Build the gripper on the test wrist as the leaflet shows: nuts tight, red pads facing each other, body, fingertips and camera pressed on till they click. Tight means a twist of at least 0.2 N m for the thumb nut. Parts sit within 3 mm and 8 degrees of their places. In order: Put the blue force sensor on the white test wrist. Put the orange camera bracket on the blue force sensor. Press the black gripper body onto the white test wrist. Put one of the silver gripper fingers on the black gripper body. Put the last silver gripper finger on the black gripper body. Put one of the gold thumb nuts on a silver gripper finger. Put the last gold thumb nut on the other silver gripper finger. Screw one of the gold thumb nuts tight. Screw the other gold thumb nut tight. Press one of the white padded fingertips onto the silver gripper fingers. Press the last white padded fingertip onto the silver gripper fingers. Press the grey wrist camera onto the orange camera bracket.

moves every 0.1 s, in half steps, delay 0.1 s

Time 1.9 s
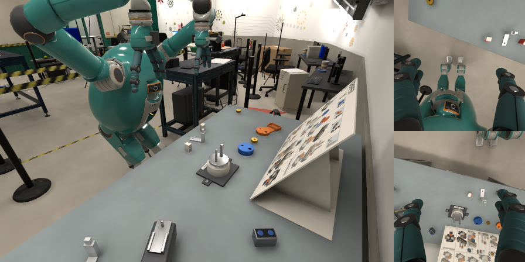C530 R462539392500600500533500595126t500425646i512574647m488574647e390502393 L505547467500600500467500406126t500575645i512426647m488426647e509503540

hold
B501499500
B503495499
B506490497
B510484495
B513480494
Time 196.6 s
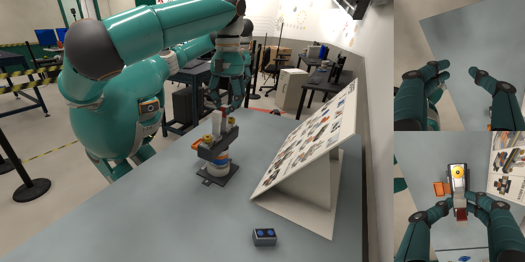C530 R518553372501600497580498440017t500483645i512517647m488516646e457511332 L549568471500600500560500420033t500525646i512476646m488475646e525524540

Rt500497500i500503500m500503500
R500504500t500497500i500503500m500503500
Rt500497500i500503500m500503500
hold
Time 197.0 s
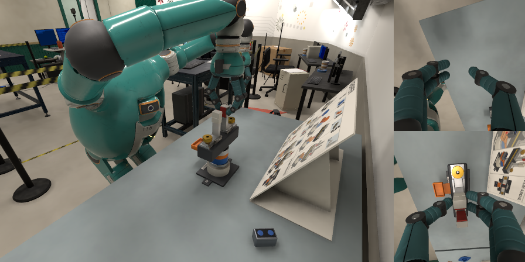C530 R518554372500600497580498440025t500479645i512521647m488520647e457512332 L549568471500600500560500420033t500525646i512476646m488475646e525524540

Ri500501500
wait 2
R500476500e496484507
R501452496502502500500
R507432481502510500500
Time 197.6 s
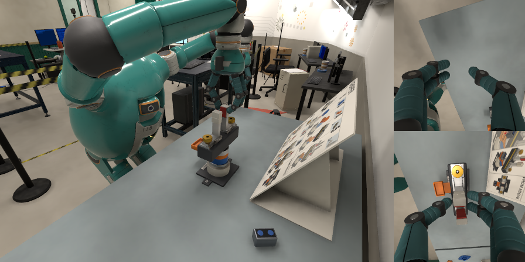C530 R518549371500600498580498439026t500478645i512521647m488521647e457509333 L549568471500600500560500420033t500525646i512476646m488475646e525524540

R512432460500522500500t500496500i500504500m500504500e489460518
R519472433500548500500t500487500i500512500m500513500e484472506
R525520411500574500500t500483500i500516500m500517500
R525548409500586500500
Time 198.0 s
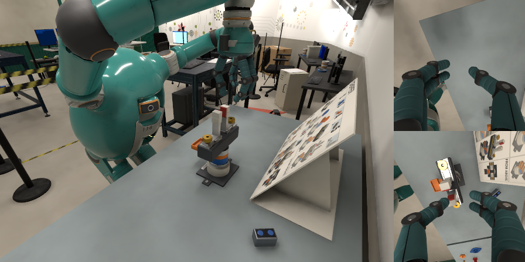C530 R522543358499600498554499416047t500467646i512531647m488531647e455505334 L549568472500600500560500420033t500525646i512476646m488475646e525524540

R523546417498590500500
R521546427500590500500
R519544433500588498500
R519542433499588498500e501512494
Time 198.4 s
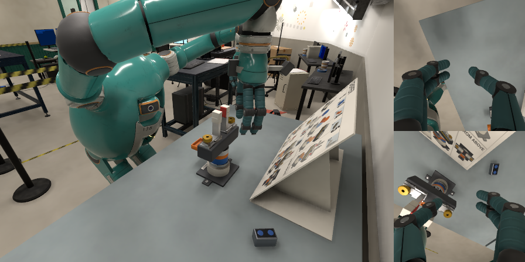C530 R526553342498600500490500401060t500461645i512538647m488538647e455510331 L549568472500600500560500420033t500525646i512476646m488475646e525524540

R519542433499590498500
R519540435499590498500
R519544433498590500500
R520546429498588500500
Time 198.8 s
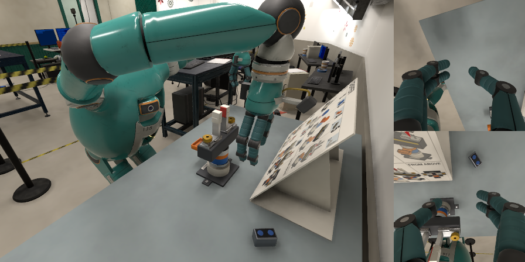C530 R531563325499600501424499435060t500461645i512538647m488538647e458514331 L549568471500600500560500420033t500525646i512476646m488475646e525524540

R521552427499588498500
R520568429499588498500
R517584434498580500500
R511592455498554500500
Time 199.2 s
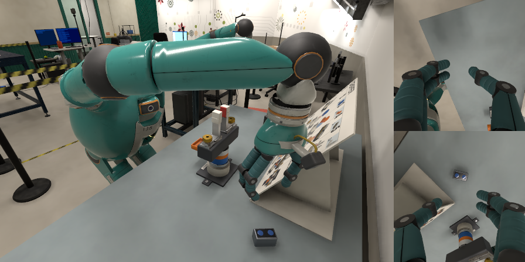C530 R535576311499600501401499486060t500461645i512538647m488538647e464524332 L549568471500600500560500420033t500525646i512476646m488475646e525524540

R507588479499528498500
R503572495
R500550500
R500526502500500500500
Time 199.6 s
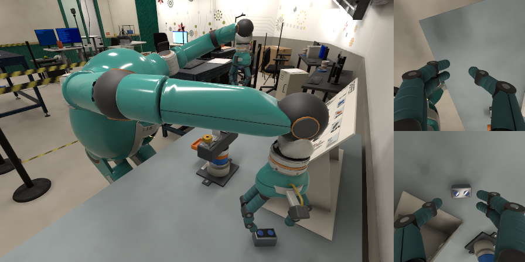C530 R536592309500600500400500498060t500461645i512538647m488538647e464531330 L549568471500600500560500420033t500525646i512476646m488475646e525524540

hold
hold
hold
R492514498e493496494
R489528495498500500500t500504500i500496500m500496500
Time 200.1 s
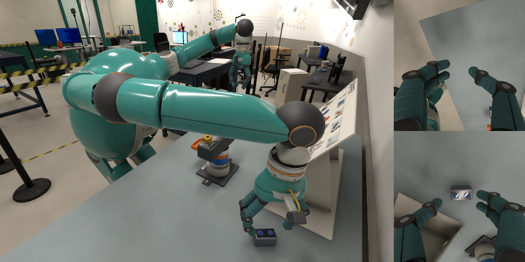C530 R536593309500600501400500499060t500461645i512538647m488538647e464531329 L549568472500600500560500420033t500525646i512476646m488475646e525524540

R491534496t500505500i500495500m500495500
R496530499t500505500i500495500m500495500
R500518500t500505500i500495500m500495500
R500506500t500505500i500495500m500495500
